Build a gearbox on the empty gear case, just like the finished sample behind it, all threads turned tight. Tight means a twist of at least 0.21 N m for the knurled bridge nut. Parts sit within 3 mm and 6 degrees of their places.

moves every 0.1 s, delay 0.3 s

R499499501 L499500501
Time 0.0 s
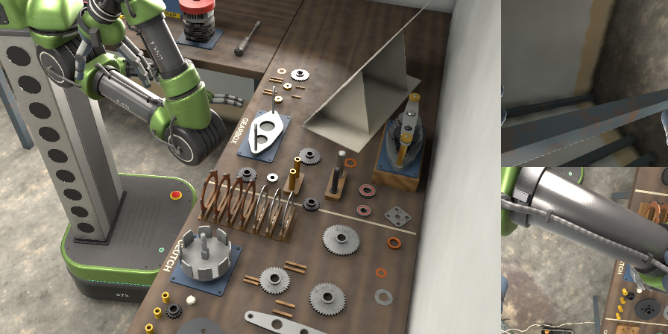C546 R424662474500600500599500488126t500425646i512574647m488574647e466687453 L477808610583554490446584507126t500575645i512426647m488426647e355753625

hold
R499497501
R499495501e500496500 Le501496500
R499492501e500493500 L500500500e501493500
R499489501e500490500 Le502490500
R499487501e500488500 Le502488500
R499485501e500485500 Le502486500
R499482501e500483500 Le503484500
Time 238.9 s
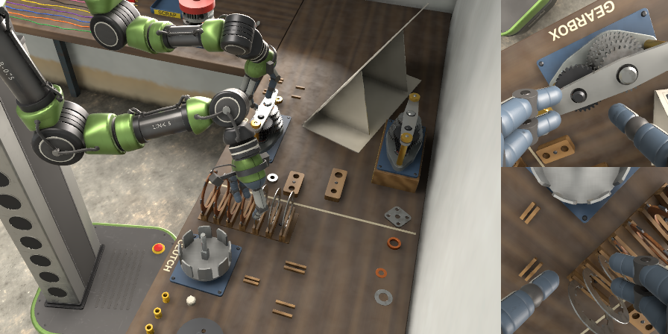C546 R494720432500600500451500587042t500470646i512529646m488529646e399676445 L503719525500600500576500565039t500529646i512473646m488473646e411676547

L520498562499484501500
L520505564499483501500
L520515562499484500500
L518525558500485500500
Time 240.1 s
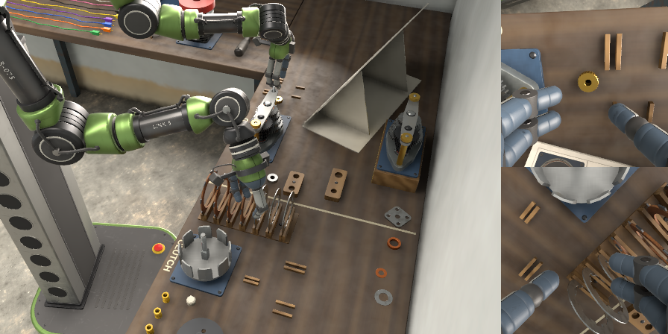C546 R494720432500600500451500587042t500470646i512529646m488529646e399676445 L518739569498600496546504589039t500529646i512473646m488473646e425672554

hold
hold
hold
hold
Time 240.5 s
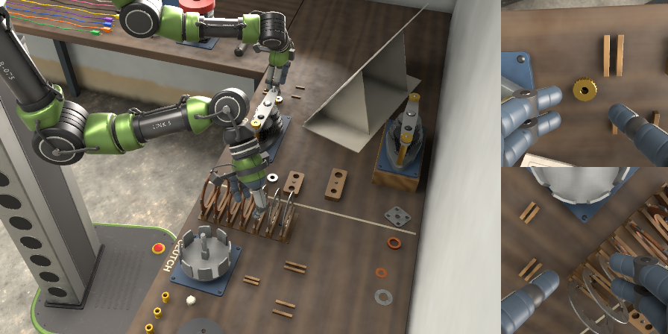C546 R494720432500600500451500587042t500470646i512529646m488529646e399676445 L518743569498600497546504589039t500529646i512473646m488473646e426672554

L499500499
hold
L499499499
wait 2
L499505500
L499511500
L499521500
L499527500500499500500
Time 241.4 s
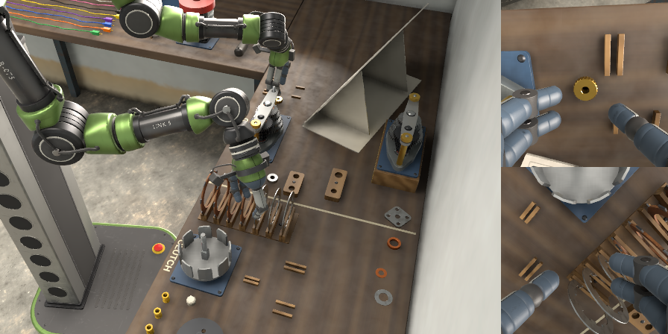C546 R494719432500600500451500587042t500470646i512529646m488529646e399676445 L518743569498600497546504589039t500529646i512473646m488473646e426672554

L499526500
L500521500
L499512500
hold
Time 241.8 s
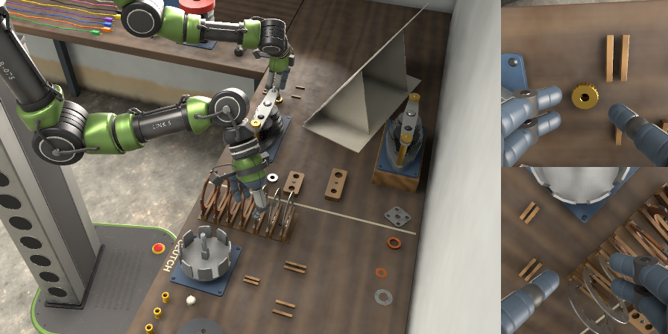C546 R494719432500600500451500587042t500470646i512529646m488529646e399676445 L518751569498600497545504589039t500529646i512473646m488473646e428671554

hold
hold
Lt500496500i500504500m500503500
Lt500495500m500504500
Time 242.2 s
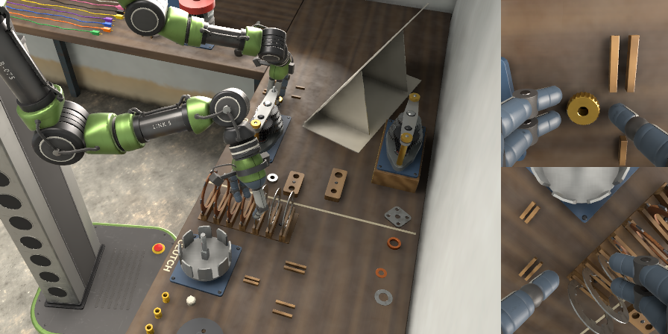C546 R494720432500600500451500587042t500470646i512529646m488529646e399676445 L518755569498600497545504589039t500529645i512473646m488473646e430670554

Lt500495500i500504500m500504500
Lt500495500i500504500m500504500
Lt500495500i500504500m500504500
Lt500495500i500504500m500504500
Lt500495500i500504500m500504500
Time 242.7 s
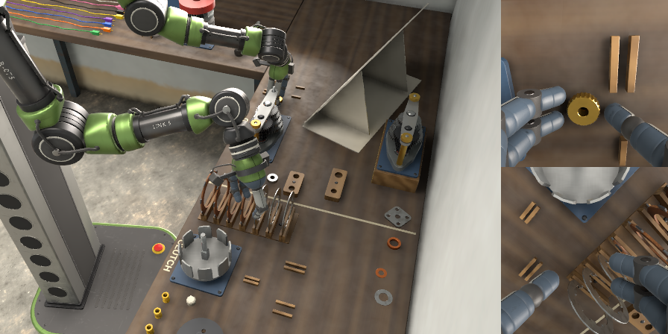C546 R494720432500600500451500587042t500470646i512529646m488529646e399676445 L518755569498600497545504589030t500524645i512477646m488477646e429670554

Lt500495500i500504500m500504500
Lt500501500i500499500m500501500
Lt500495498i500504499m500503499
Lt500489495i500508497m500507497
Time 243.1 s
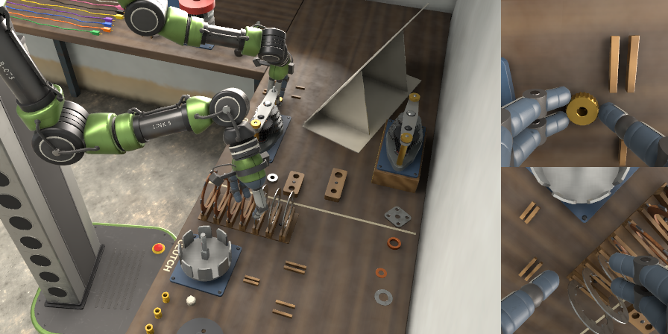C546 R494719432500600500451500587042t500470646i512529646m488529646e399676445 L518755569498600497545504589022t500519646i512481647m488481647e429670554

Lt500485494i500511496m500510496
hold
L499493500
L499486500500500499500t500488496
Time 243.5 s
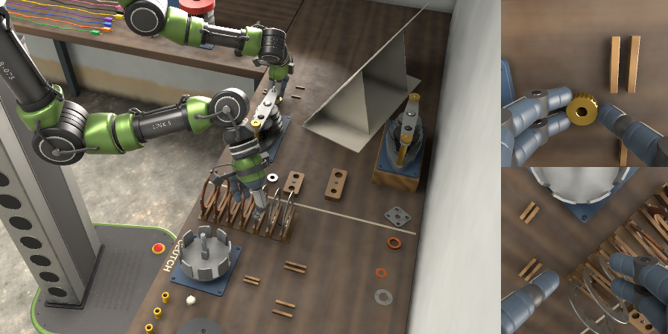C546 R494720432500600500451500587042t500470646i512529646m488529646e399676445 L518755569498600497545504589020t500518645i512481646m488481646e429670554

L499476500500498498500
L499469499500494496500
L498467499501488493500
L497469498500481490500
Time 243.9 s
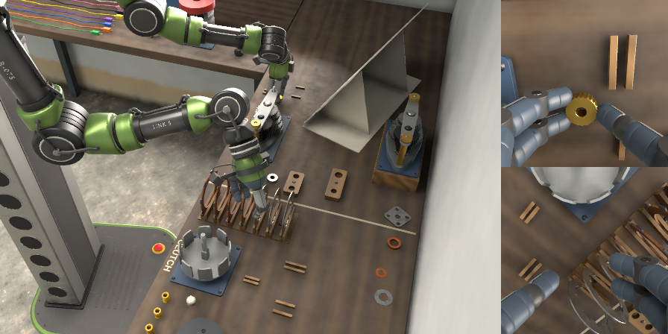C546 R494720432500600500451500587042t500470646i512529646m488529646e399676445 L518752569499600497544503590019t500518645i512481646m488482646e428671554

L496473498499474487500
L497476497497469485500
L497480497496465485500
L497483496494464486500
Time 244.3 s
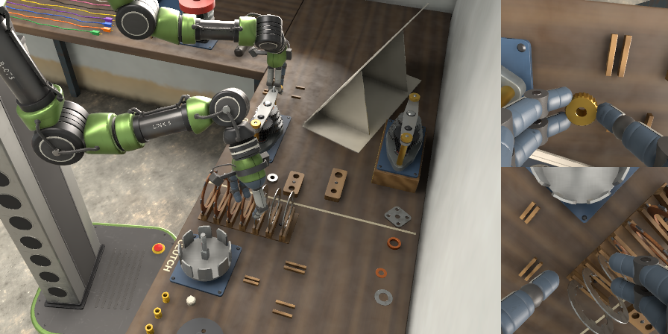C546 R494719432500600500451500587042t500470646i512529646m488529646e399676445 L518741569510599497527500596019t500518645i512481646m488482646e422673554

L497485497492463487500
L497486496490463488500
L498487496489463488500
L498488496488463489500
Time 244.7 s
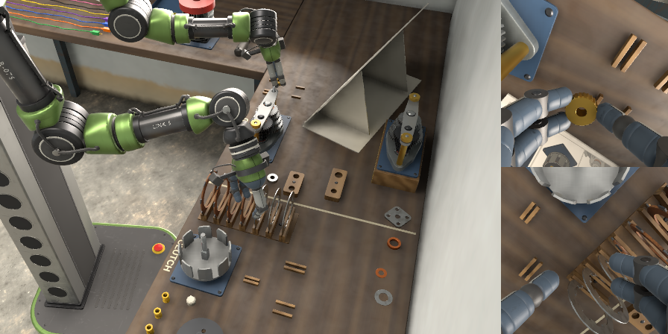C546 R494719432500600500451500587042t500470646i512529646m488529646e399676445 L518735568528596499486505599019t500518645i512481646m488482646e418674553

L497490497486463491500
L497490497485464491500
L497491497484464492500
L497491496483464493500
